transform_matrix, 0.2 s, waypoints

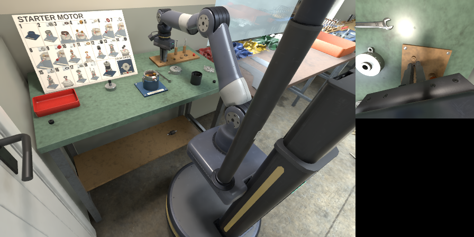R 647 40 876, 0 1 -100, 90 44 0, 9. Base. Camera -227 519 1353, 59 -43 -69, -51 -85 9
matrix: -0.436 0.900 -0.005 0.647 0.900 0.436 0.005 0.040 0.007 -0.002 -1.000 0.876; gripper: 0.009
base: 0.000 0.000 0.000

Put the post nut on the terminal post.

matrix: -0.435 0.900 -0.007 0.651 0.900 0.435 0.007 0.040 0.009 -0.004 -1.000 0.893; gripper: 0.007
